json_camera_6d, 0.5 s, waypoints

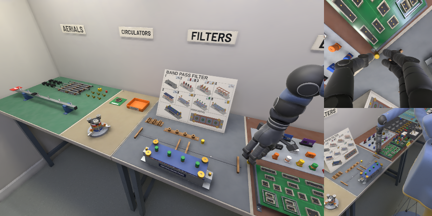R 398 209 612, -5 83 56, -93 16 -32, 22, tips 0 -23 177, 15 21 178, -15 21 178. Camera 577, -1 -82 -57
{"arm": {"position": [0.398, 0.209, 0.612], "rotation": [0.352, 0.539, -0.765, -0.935, 0.160, -0.317], "gripper": 0.022, "thumb": [0.000, -0.023, 0.177], "index": [0.015, 0.021, 0.178], "middle": [-0.015, 0.021, 0.178]}}

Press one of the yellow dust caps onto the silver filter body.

{"arm": {"position": [0.399, 0.229, 0.629], "rotation": [0.344, 0.534, -0.772, -0.938, 0.152, -0.313], "gripper": 0.022, "thumb": [0.000, -0.024, 0.177], "index": [0.015, 0.021, 0.178], "middle": [-0.015, 0.021, 0.178]}}
